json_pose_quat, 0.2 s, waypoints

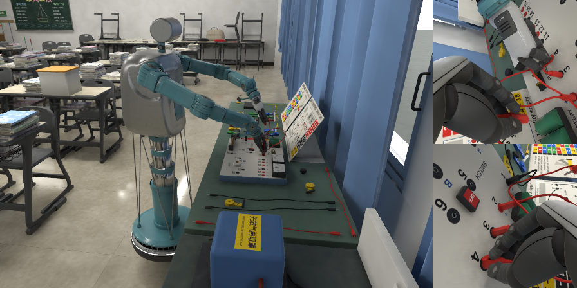R 601 -91 62, 35 -6 -94, 25 97 3, 3, tips 15 35 124, 23 52 125, 7 54 125. L 600 47 189, 44 12 -89, -27 96 -1, 5, tips 15 -36 124, 24 -55 126, 6 -57 125. Base. Camera 553 -1674 759, -12 91 -39, 99 13 0
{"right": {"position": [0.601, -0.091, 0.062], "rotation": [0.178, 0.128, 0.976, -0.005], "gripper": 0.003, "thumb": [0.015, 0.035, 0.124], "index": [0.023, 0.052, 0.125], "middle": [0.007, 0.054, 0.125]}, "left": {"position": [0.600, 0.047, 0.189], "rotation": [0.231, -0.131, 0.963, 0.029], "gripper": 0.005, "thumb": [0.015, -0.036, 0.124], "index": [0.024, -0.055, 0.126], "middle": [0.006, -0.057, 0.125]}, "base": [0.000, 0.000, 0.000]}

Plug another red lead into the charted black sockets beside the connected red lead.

{"right": {"position": [0.600, -0.094, 0.055], "rotation": [0.174, 0.127, 0.977, -0.006], "gripper": 0.000, "thumb": [0.017, 0.056, 0.116], "index": [0.021, 0.042, 0.121], "middle": [0.006, 0.044, 0.120]}, "left": {"position": [0.602, 0.047, 0.189], "rotation": [0.232, -0.123, 0.964, 0.031], "gripper": 0.000, "thumb": [0.016, -0.042, 0.122], "index": [0.022, -0.050, 0.123], "middle": [0.006, -0.053, 0.122]}}
